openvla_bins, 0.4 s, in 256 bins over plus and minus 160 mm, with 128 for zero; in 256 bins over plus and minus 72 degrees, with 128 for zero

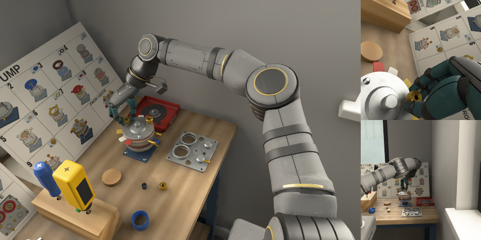R -151 -3 777, 4 72 70, -94 26 -21, 11, tips 13 27 104, 21 50 106, 4 50 105. Base. Camera 638, -3 -72 -69

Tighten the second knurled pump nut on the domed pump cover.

128 129 128 130 180 179 0 128 128 128 128 128 128 128 128 128 128 128 128
